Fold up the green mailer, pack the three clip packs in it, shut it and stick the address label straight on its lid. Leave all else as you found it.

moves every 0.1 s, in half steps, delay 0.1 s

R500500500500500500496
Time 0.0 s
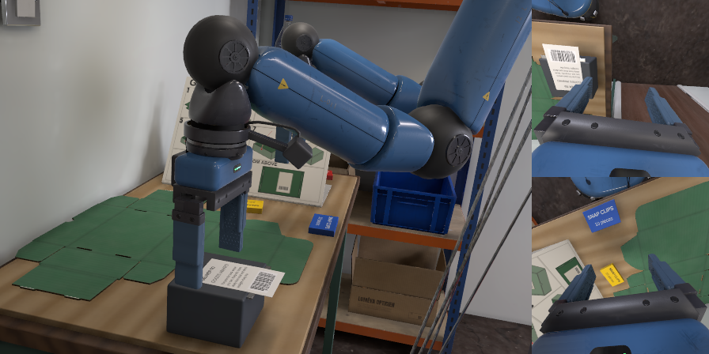C516 R514565512500600500464500407094e589531524 L486565381500600500464500407094e554531414

R486516513500494500500
R464540535500486500492
R449556550500480500500
R446560553500480500496
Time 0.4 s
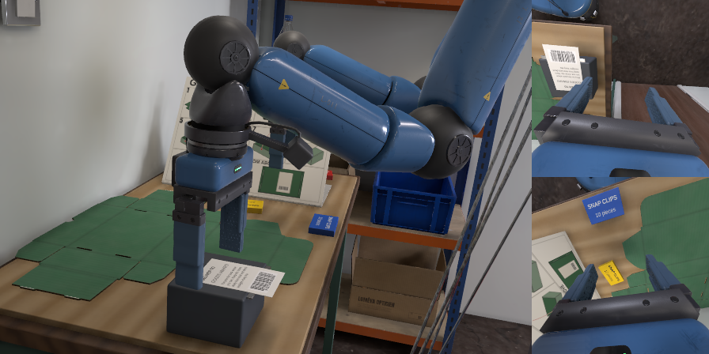C516 R509570517500600500471500404086e587530525 L486565381500600500464500407094e554531414

R446560553500480500500
R446560553499478502496
R446560553499478502500
R446558553501480503500
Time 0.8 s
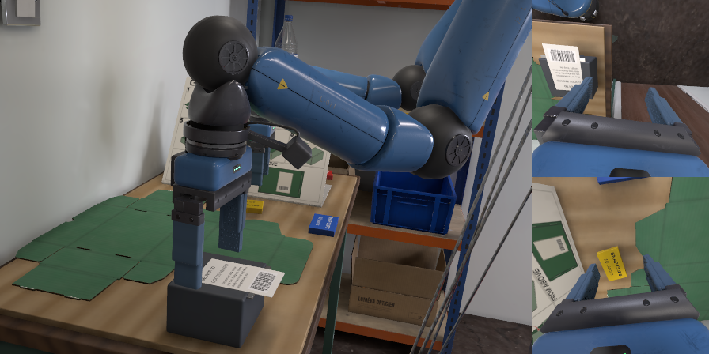C516 R497584529501600500486500401078e578526529 L486565381500600500464500407094e554531414

R461542541501484503500
R484518519
hold
L503498499
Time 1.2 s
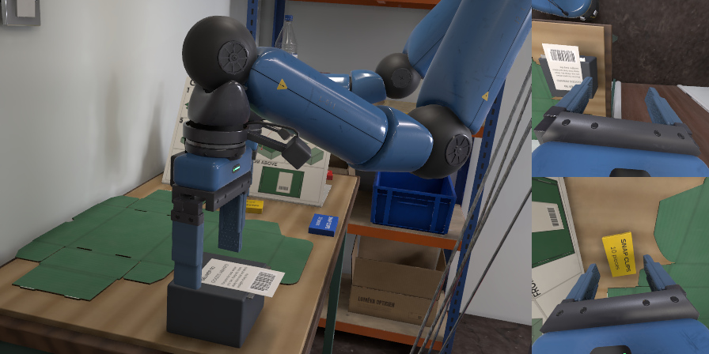C516 R491592536500600500495500400078e570520532 L486565381500600500464500407094e554531414

hold
hold
R499528502 L498502517502506501500
R499554502 L498504535504512502500
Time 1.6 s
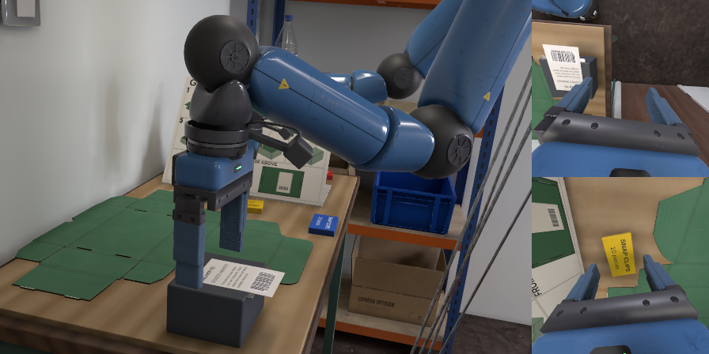C516 R491592535500600500495500400078e570520532 L486565381500600500463500407094e554531414

R500554500 L499506540504514502500
R500538500500500500473 L500506538504514502497
R500520500 L500506538504516502500
L499504538504516502500
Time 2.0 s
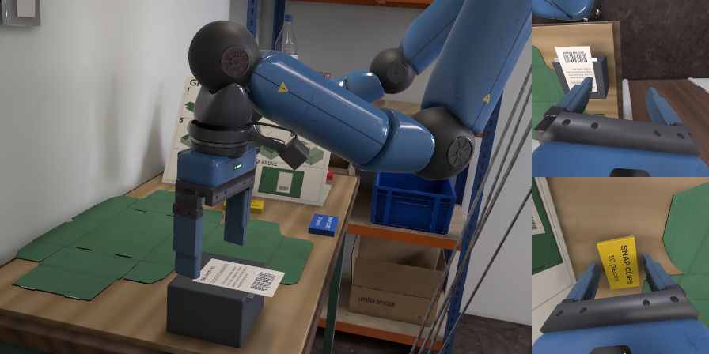C516 R491602536500600500495500400078e567518532 L486566390499600503454502411094e556532417

L498504539504514502500
R503494499 L499506540504514500500
R509474496500492500500 L499506540504514500500
R518456491500484500500 L499504538504514502500
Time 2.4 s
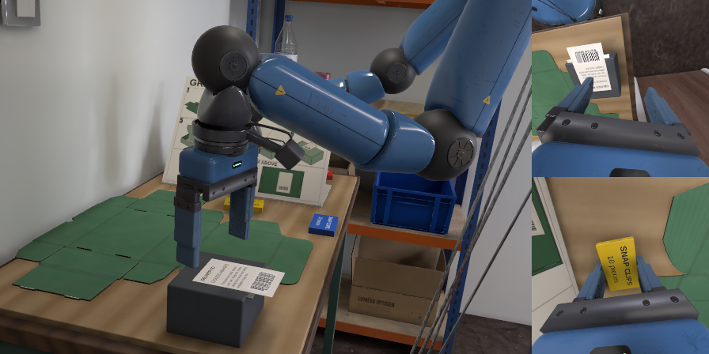C516 R491602535500600500496500400054e567518532 L486567399499600506444504417091e558533420

R531464487500474500500 L500504538504514502500
R541484481500466500500 L500504538505514503497
R545496478500462500500 L500504538505514503500
R545498478500460500500 L500506538504514502496
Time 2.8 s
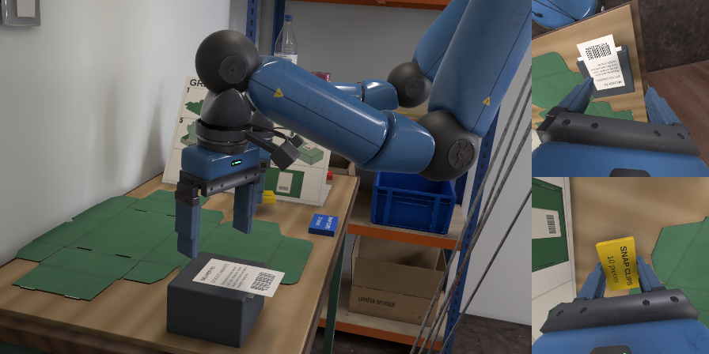C516 R498596532500600500517500402054e576525531 L485568407498600509435505424091e560534422

R544498480500462500500 L498506539504514502500
R544498480500462500500 L498504539504514502500
R542498479500462500500 L499504540504516502500
R542498479501462498500 L500506538504516502500
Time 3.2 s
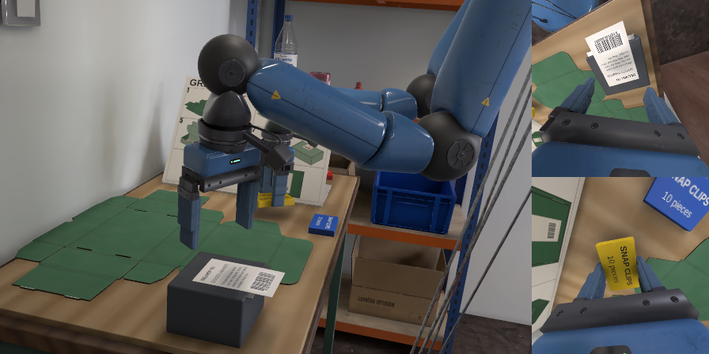C516 R508595527499600500546500411054e587530529 L485570416498599512427506432087e561534424

R544498480501462498500 L499506538504514502500
R544498480498462499500 L499504538504514502497
R544496480498462499500 L499504538504514502500
R544496480500462500500 L499504540506514501500
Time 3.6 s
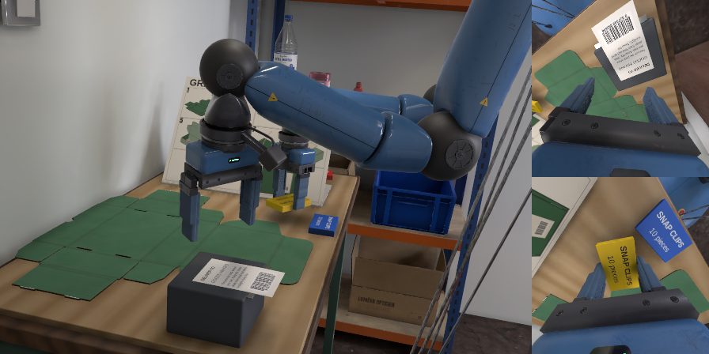C516 R517595523500600500570500428054e596533528 L485571424498599514420507441087e562535426

R544498480500462500500 L499504540506514501496
R544498480500462500500 L500504538504514502500
R542498479500462500500 L499506538504514502500
R542498479500462500500 L498506539504514502500
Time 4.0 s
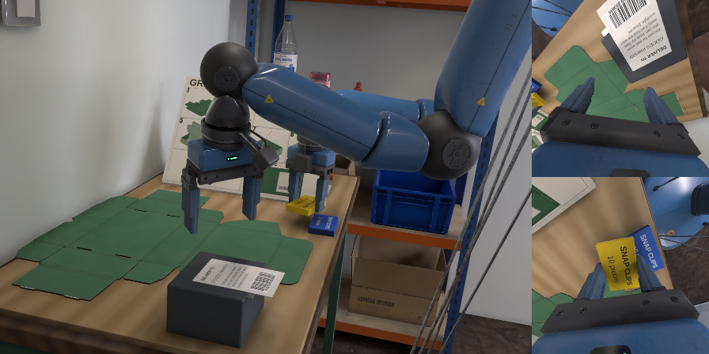C516 R527594518500600500587500451054e606536527 L485572433499598518414508450087e563535427

R544498480500462500500 L500504538504514502497
R541498481500464500500 L500504536504514502500
R526498489498478499500 L500502522
L501500507502502501500
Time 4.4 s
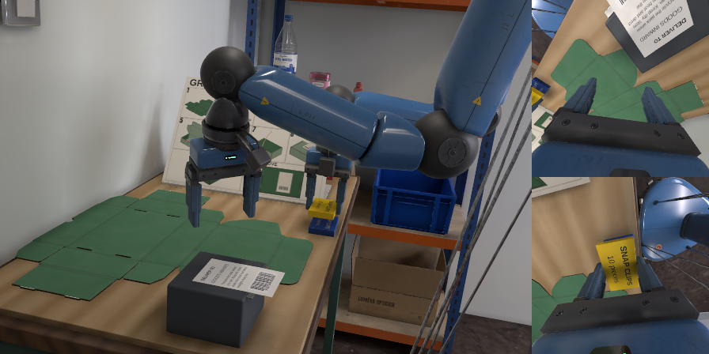C516 R536594514499600500597501477054e614537528 L485573441500598520409508460081e563535429

L500500500
hold
hold
hold
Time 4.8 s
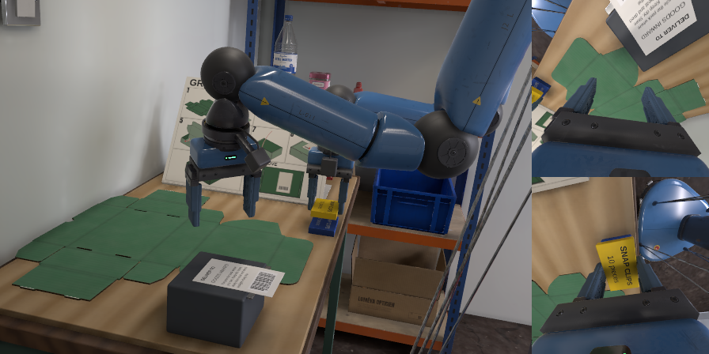C516 R536594514500600499598500478054e615537528 L485573441499598521409508460081e563535429

R500510500 L501500516502506501500
R499520497 L499504533504512502497
R499524497 L499506540504516502500
R499524497500500500518 L499506540504516502500
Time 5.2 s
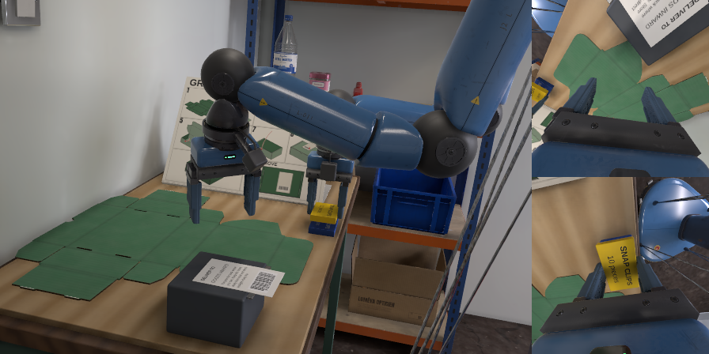C516 R536596513500600499597500478054e615537528 L485574446500597522407508465081e562535429

L498504539504514502500
R500504500 L499504538504514502500
L500504538504514502500
R500502500 L500504538504514502500
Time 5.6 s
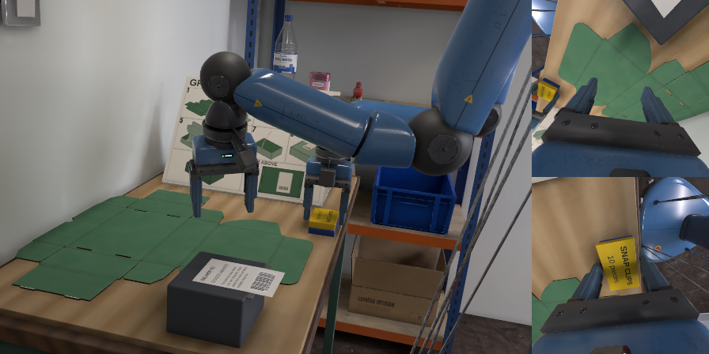C516 R536599513500600499597500478072e615537528 L485575455501597524403507476078e562535431

R500512500 L500504538504514502500
R500522500500500500477 L500506538504514500497
R500516500 L499506540504514500500
L498504539505514503500
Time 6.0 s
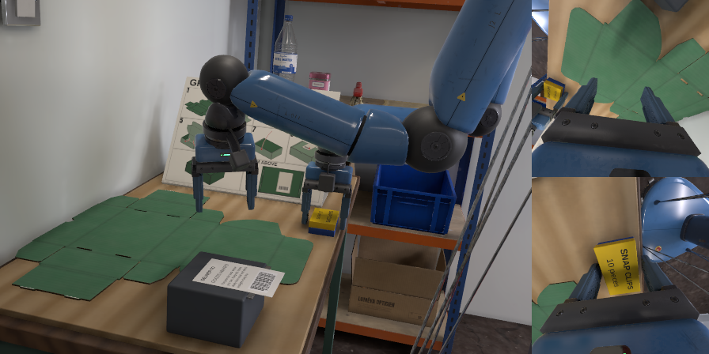C516 R536602513500600500597500478072e614537528 L485577463504596527401507487078e560534433

R500500500 L499504538505514503500
L500504536504514502500
L501502521502508501500
L501500507
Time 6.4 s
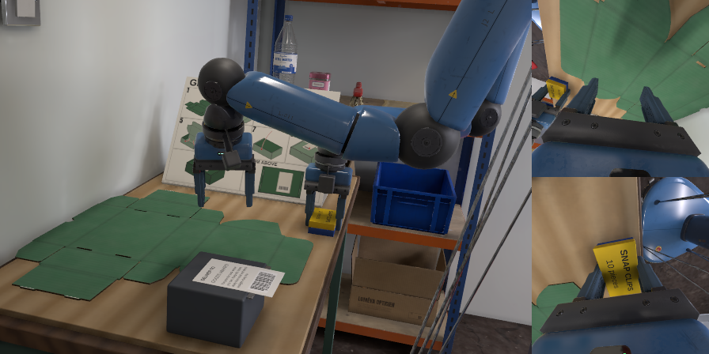C516 R536603513500600499597500478054e614537528 L484578471505596529400506498075e558533435

hold
hold
R504490518 L501502516502506501500
R506484541 L501504532504512502497
R506488566500502500500 L499504540504516502500
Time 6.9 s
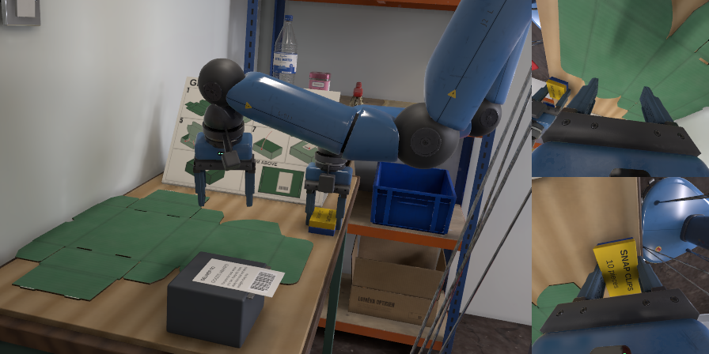C516 R536602515500600500597500478054e615537528 L484578473505595530400506500075e558533436

R508496581502504501500 L499504540504516502500
R509508565 L499504538504514502500
R506516541503502499518 L500504538504514502500
R502512519 L499504538504514502500
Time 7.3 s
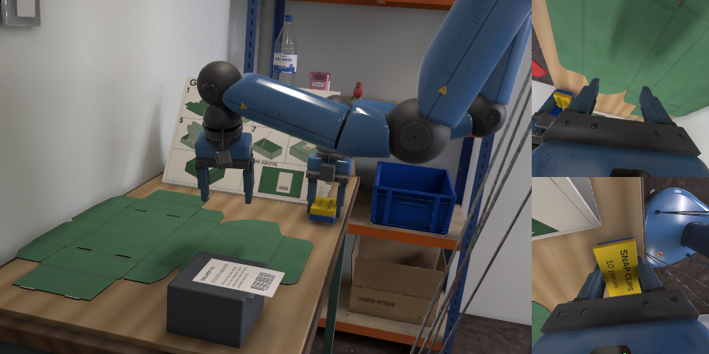C516 R538601530500600499597500476054e618537529 L484579482508595531401504512072e555532438

R500502504500500500500 L499504538504514502500
L501506537504514502500
R500494500500500500508 L500504538505514503497
R495458502 L500504538505514503500
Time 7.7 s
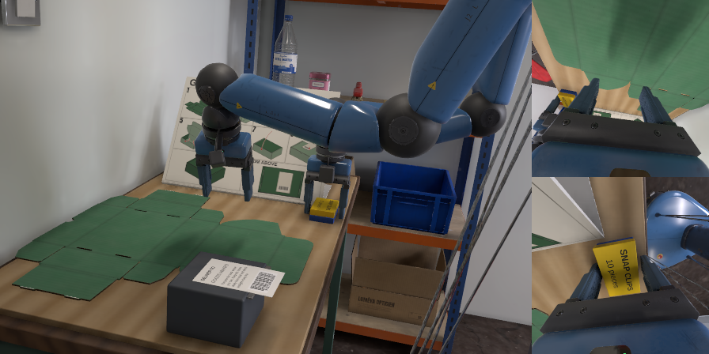C516 R538603532500600500597500476072e618537530 L484580490510594533403503522072e552531441

R487424504500502500483 L500504538504514502500
R457430514500506500500 L499504538504514502500
R427454523500508500464 L500504536504514502500
R407472531500510500500 L500504522
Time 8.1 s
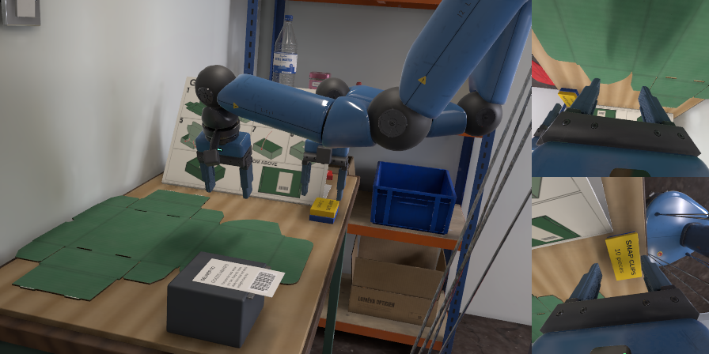C516 R534591533500600500596500473063e614537530 L484581498512593535406500533069e549529445

R399480533500512500470
R398480535500514500500
R399478533500514500478
R401478534502512501500
